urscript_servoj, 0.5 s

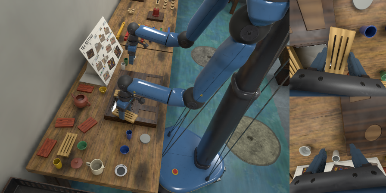R joints 11 13 81 1 -94 -11, 509 -296 117, 0 1 -100, 0 100 1, 64. L joints -11 6 84 0 -91 -7, 466 140 86, 0 1 -100, 32 95 1, 55. Torso joints 817. Base. Camera 326 833 985, 4 -68 -73, -99 -14 8
servoj([0.1898, 0.2288, 1.4101, 0.0090, -1.6428, -0.1939]) # right
rq_move(81) # right
servoj([-0.1976, 0.1098, 1.4683, -0.0081, -1.5811, -0.1230]) # left
rq_move(106) # left
set_torso([0.817])
set_base([0.000, 0.000, 0.0000])

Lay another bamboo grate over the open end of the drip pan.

servoj([0.1978, 0.2270, 1.4131, 0.0031, -1.6438, -0.2019]) # right
servoj([-0.3047, 0.2650, 1.2183, 0.0011, -1.4820, 0.2924]) # left
rq_move(127) # left
set_base([0.000, 0.000, -0.0001])
